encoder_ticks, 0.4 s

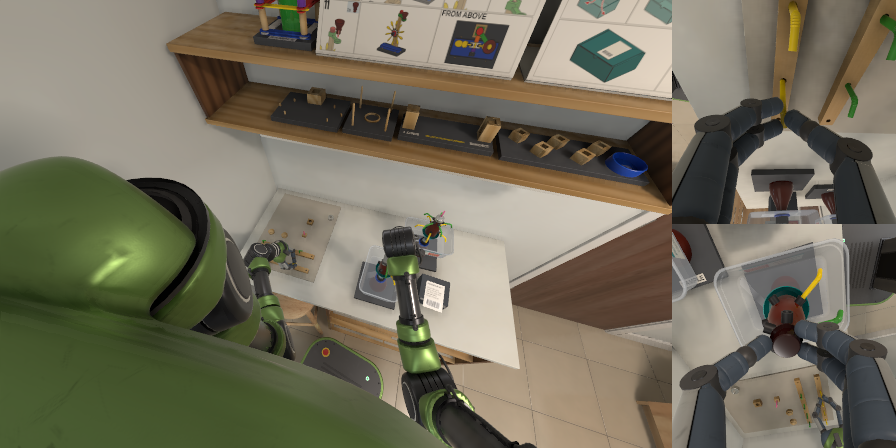R joints -37 8 108 -22 -82 -149, 483 27 295, 0 0 -100, -100 -3 0, 21, tips 0 -20 144, 12 18 146, -12 19 146. L joints 52 -10 87 48 -58 128, 366 404 73, 15 -30 -94, 97 22 8, 0, tips 0 9 145, 12 -9 146, -12 -7 147. Torso joints 786. Base. Camera 94 35 1019, 48 26 -83, 48 -88 0
1632,2137,3281,1800,1114,351,21,0,-20,144,12,18,146,-12,19,146,2637,1932,3041,2595,1388,3501,0,0,9,145,12,-9,146,-12,-7,147,786,0,0,2048

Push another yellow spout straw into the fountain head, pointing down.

1608,2162,3250,1686,1026,539,27,0,-23,145,12,21,146,-12,22,146,2582,1907,3150,2568,1318,3483,0,0,2,142,12,-4,144,-12,0,144,786,0,0,2048
